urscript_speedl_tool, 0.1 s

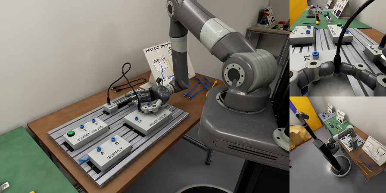R -32 515 790, -82 22 -53, -54 1 84, 7, tips 0 -17 158, 30 95 177, 0 13 161, -30 95 176. Base. Camera 590, 0 50 87, 100 1 0

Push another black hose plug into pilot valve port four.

speedl(in_tool([0.000, 0.000, 0.000, 0.00, 0.00, 0.00]), a=5)
rq_move(229)
set_thumb([0.000, -0.015, -0.001])
set_index([0.000, 0.022, -0.011])
set_middle([0.000, 0.026, -0.001])
set_ring([0.000, 0.019, -0.009])
set_base([0.000, 0.000, 0.00])
